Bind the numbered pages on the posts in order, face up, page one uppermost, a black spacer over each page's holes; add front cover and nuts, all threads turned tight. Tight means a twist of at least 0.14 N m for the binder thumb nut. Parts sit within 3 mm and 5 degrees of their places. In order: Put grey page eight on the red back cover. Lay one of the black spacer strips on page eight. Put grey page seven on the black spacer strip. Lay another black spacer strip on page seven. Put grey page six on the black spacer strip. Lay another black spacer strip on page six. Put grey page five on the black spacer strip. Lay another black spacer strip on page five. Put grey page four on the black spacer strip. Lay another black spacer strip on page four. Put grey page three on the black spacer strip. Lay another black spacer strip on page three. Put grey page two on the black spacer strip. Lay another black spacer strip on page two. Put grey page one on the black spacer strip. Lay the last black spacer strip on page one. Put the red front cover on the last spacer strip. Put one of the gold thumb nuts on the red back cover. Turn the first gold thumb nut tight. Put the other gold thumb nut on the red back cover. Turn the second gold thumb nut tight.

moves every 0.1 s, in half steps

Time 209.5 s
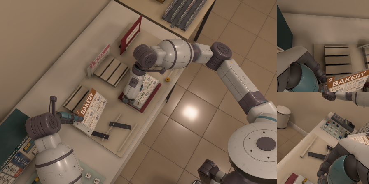C565 R518824388499600501448500415000t521551653i530567655m506564654e628809443 L457799354576561520564430469000t521452653i529432654m506432654e482795240

Ri499498499m500499500 L500498500
L501482499
Ri500498499 L504460496500500497500
L515462481495498487500
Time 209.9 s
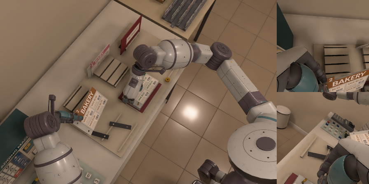C565 R518824388499600501448500415000t521551653i530566654m506563654e628809443 L458794353578560520563429469000t521452653i529432654m506432654e481794241

L527478465490494478500e502488480
L530496455487492472500e504482463
L533502452487492469500e506492457
L534506450487494469500e506500460
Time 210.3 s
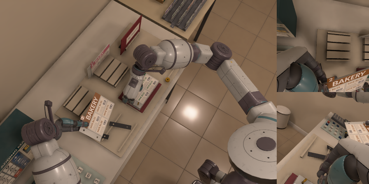C565 R518824388499600501448500415000t521551653i530566654m506563654e628809443 L466792343587545520549415480000t521452653i529432654m506432654e482791235

L536508451487494469500e506492457
L534506453487494469500e509492454
L533506454487494472500
L526506462489494476500
